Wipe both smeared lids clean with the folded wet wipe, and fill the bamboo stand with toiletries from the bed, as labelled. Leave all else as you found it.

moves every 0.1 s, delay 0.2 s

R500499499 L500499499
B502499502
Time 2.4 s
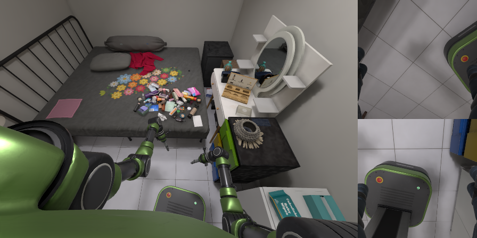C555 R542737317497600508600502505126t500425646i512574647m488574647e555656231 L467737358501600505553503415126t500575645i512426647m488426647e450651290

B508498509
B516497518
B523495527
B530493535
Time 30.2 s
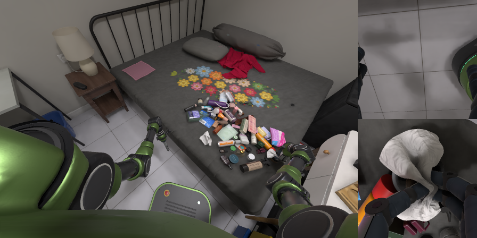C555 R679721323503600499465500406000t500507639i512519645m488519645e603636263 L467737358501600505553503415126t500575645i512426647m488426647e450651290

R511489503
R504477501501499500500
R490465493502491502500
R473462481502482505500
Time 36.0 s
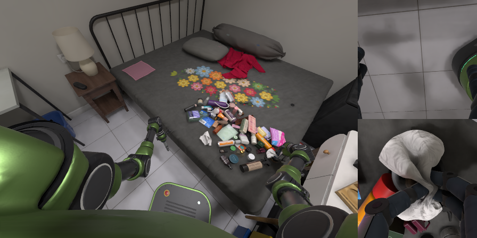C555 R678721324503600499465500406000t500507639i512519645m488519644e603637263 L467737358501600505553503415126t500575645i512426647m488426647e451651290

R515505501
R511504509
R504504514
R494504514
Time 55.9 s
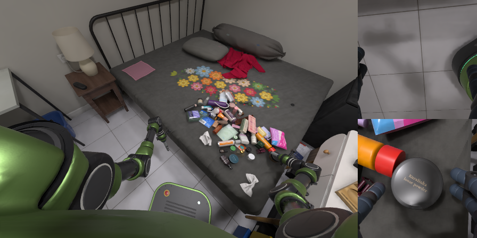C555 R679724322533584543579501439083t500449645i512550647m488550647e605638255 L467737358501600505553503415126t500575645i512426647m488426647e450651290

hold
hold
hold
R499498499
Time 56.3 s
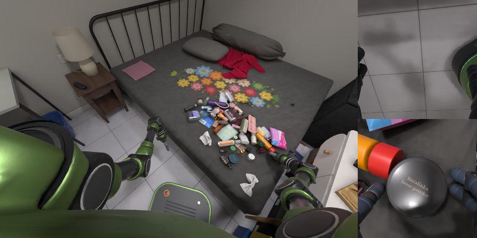C555 R679727323533584543579501439083t500449645i512550647m488550647e608635256 L467737358501600505553503415126t500575645i512426647m488426647e450651290

hold
hold
hold
Rt500506500i500495500m500495500
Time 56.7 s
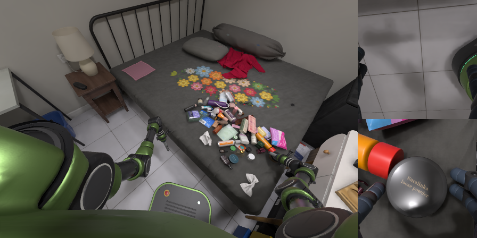C555 R679727323533584543579500439083t500449645i512550647m488550647e608635256 L467737358501600505553503415126t500575645i512426647m488426647e450651290

hold
Rt500506500i500495500m500495500
Rt500506500i500495500m500495500
Rt500506500i500495500m500495500
Ri500495500m500495500
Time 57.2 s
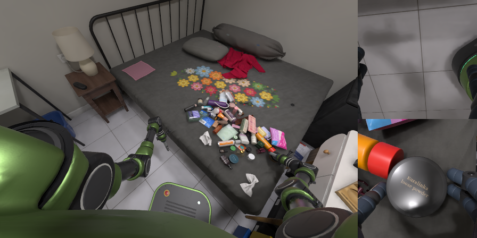C555 R679727323533584543579500439072t500455645i512545647m488545647e608635256 L467737358501600505553503415126t500575645i512426647m488426647e450651290

Rt500501500i500495500m500495500
Rt500504500i500497500m500497500
Rt500512499i500492500m500492500
Rt500521497i500487499m500487499
R499494500t500522496i500484498m500484498
R499485500t500521496i500483498m500483498
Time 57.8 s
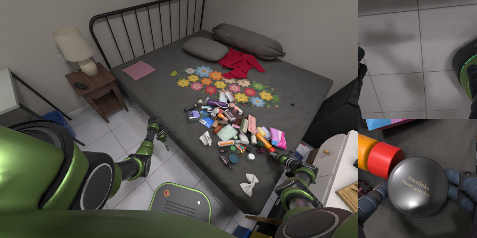C555 R679727323533584543579500439064t500460645i512541647m488542647e608635256 L467737358501600505553503415126t500575645i512426647m488426647e450651290

R499474499i500482497m500482497
R499464499
R502452495500502501500
R507441488501504502500
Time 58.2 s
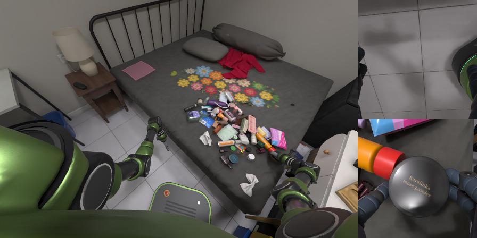C555 R679721323533584543579501439063t500460645i512541647m488541647e603639254 L467737358501600505553503415126t500575645i512426647m488426647e450651290

R511432479501508503500
R514428471501511503500
R515426465500515502500
R515427461500517501500
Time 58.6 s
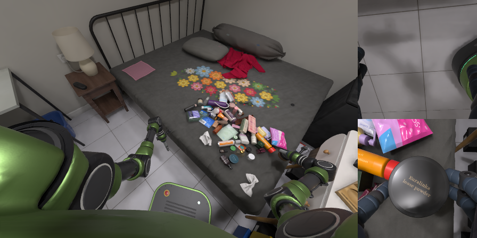C555 R682701317534585541575503433063t500460645i512541647m488541647e597643249 L467737358501600505553503415126t500575645i512426647m488426647e450651290

R514429457500518500500
R514430455500519500500
R513432452499520499500
R514434449499522498500
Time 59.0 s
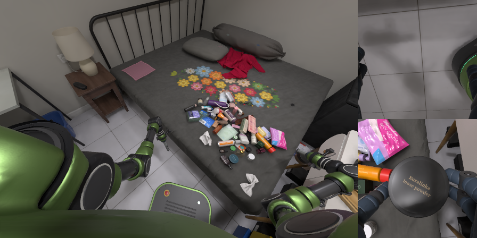C555 R687678304540585534560504420063t500460645i512541647m488541647e595646245 L467737358501600505553503415126t500575645i512426647m488426647e450651290

R515438446499524498500
R517444442499525498500
R519451437499526498500
R521458433499528498500
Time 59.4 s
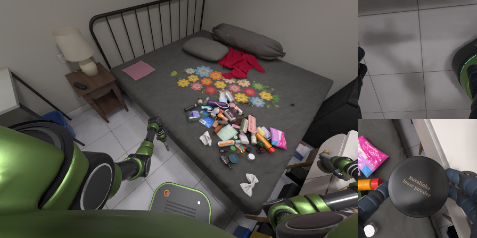C555 R693658287549585522538502408063t500460645i512541647m488541647e595646241 L467737358501600505553503415126t500575645i512426647m488426647e450651290

R522471432499528498500
R522486435499528499500
R518504447499523499500
R511519467
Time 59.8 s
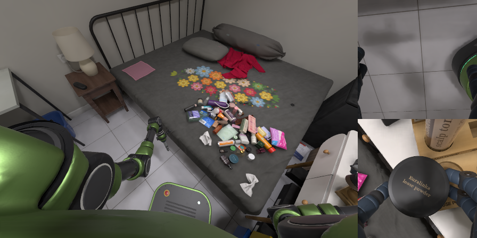C555 R700648265554584505508501400063t500460645i512541647m488541647e598645236 L467737358501600505553503415126t500575645i512426647m488426647e450651290

R505523483
R501517494
hold
R499502499500501500500
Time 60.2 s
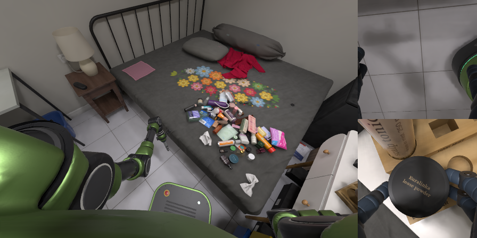C555 R703654257555584498496500400063t500460645i512541647m488541647e595646235 L467737359501600505553503415126t500575645i512426647m488426647e450651290

hold
hold
R500505501
R500510502501500501500
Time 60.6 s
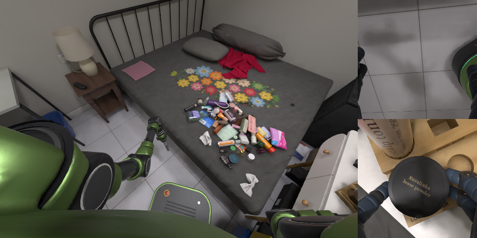C555 R703654257555584497495500400063t500460645i512541647m488541647e595647235 L467737359501600505553503415126t500575645i512426647m488426647e450651290

R500514502
R500514501
R499514500
R499513500
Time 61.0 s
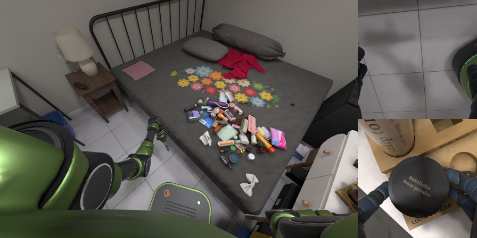C555 R703658258554584498495501400063t500460645i512541647m488541647e594647235 L467737359501600505553503415126t500575645i512426647m488426647e450651290

R499509500
hold
R499501499
hold
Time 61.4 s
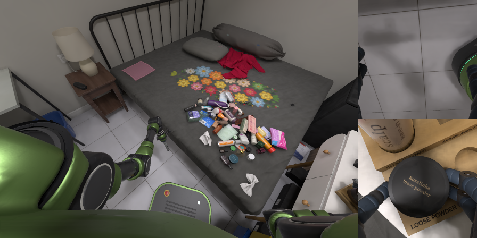C555 R704662258554584498495501400063t500460645i512541647m488541646e593648235 L467737358501600505553503415126t500575645i512426647m488426647e450651290

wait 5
Rt500511498i500491499m500492499
R498498499t500501500i500500501m500500501
R498497499t500499500i500502500m500502500
R497493499t500498500i500503500m500503500
R493480499t500497500i500503500m500503500
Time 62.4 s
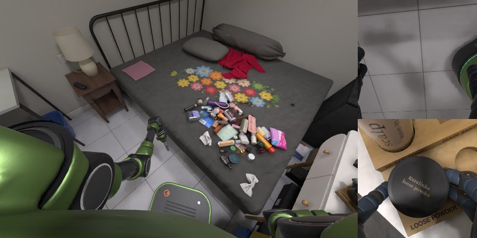C555 R703662258554584498495501400066t500459645i512542647m488542647e593648234 L467737358501600505553503415126t500575645i512426647m488426647e450651290

R487466501500500500500t500491500i500507500m500507500
R474463509t500491500
R460470519499499500500
R447489530498499500500
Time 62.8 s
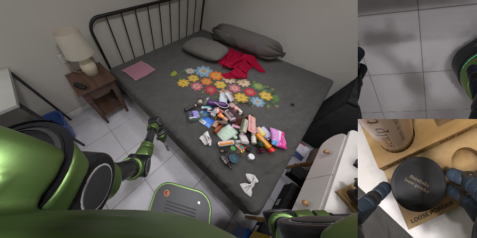C555 R701656258554584498495501400076t500453645i512547647m488547647e593648235 L467737359501600505553503415126t500575645i512426647m488426647e450651290

R439507536497499501500
R436521540497498502500
R435529541497498502500
R436533540498498502500
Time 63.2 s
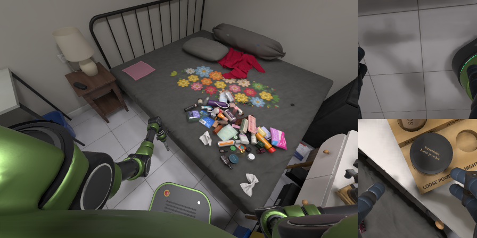C555 R685653267553584497496498400084t500449645i512550647m488550647e581652237 L467737358501600505553503415126t500575645i512426647m488426647e450651290

R436536539498497503500
R437537539498497503500
R437538538499496503500
R437539538499496503500
